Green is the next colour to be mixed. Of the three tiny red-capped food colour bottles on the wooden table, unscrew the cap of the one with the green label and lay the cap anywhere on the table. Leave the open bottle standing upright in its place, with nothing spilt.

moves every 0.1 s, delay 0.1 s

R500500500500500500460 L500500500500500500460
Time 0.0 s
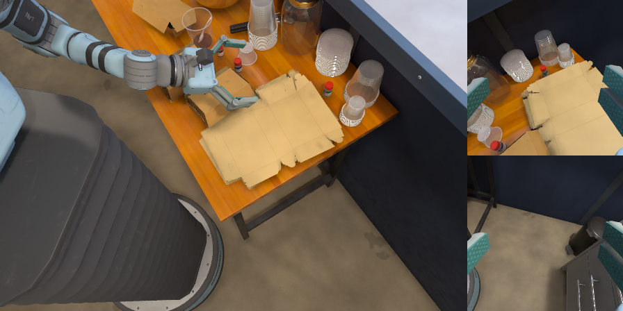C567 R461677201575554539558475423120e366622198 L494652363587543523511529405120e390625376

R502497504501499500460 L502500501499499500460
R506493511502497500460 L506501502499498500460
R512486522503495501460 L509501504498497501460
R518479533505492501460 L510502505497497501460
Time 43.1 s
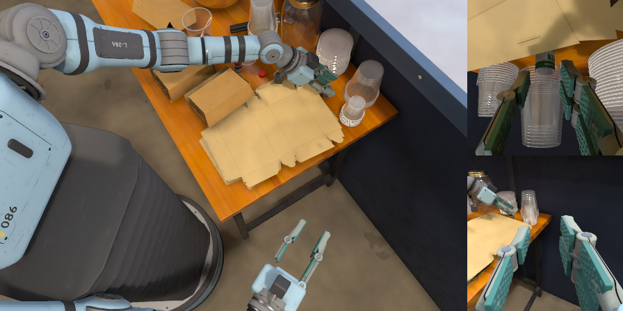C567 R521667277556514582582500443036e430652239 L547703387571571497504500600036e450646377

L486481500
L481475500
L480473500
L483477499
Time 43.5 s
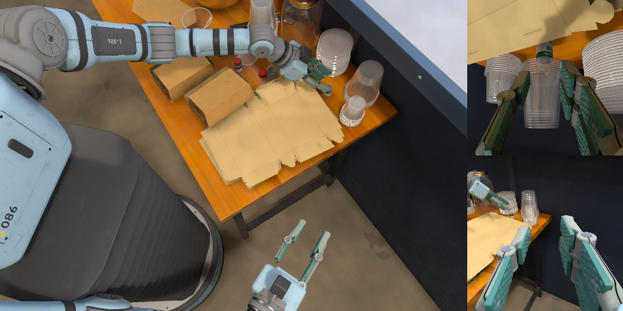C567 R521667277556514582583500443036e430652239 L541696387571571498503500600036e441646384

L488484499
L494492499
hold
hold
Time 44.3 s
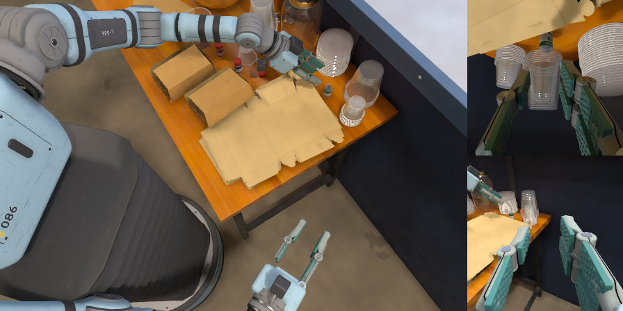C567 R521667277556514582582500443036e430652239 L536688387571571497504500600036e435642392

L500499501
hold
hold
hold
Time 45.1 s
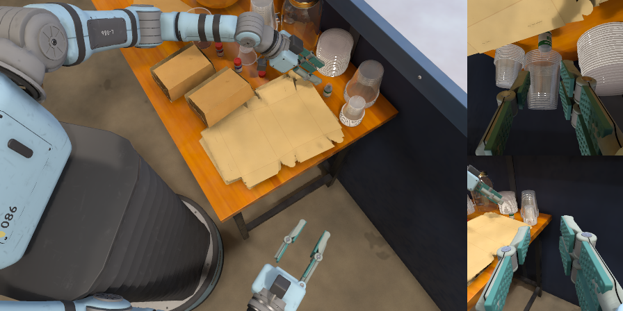C567 R521667277556514582582500443036e430652239 L536688387571571497504500600036e436642392

hold
hold
hold
hold
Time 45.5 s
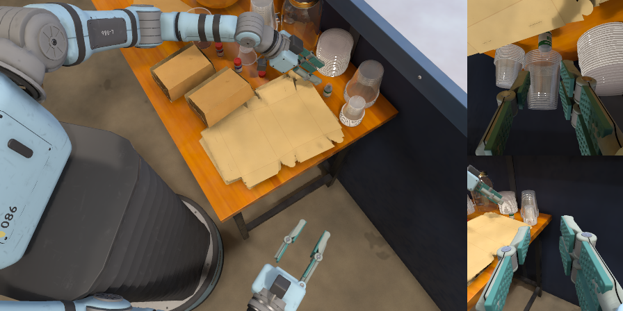C567 R521667277556514582582500443036e430652239 L536688387571571497504500600036e436642392

hold
hold
hold
hold
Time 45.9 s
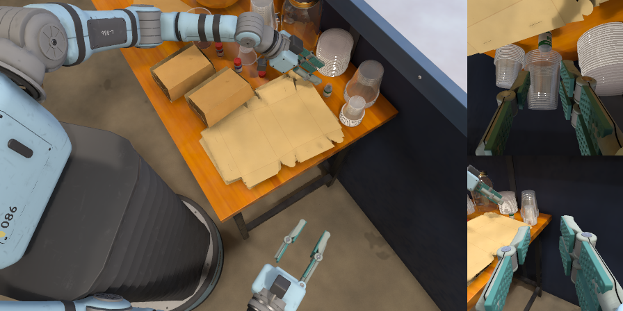C567 R521667277556514582582500443036e430652239 L536688387571571497504500600036e436642392

done
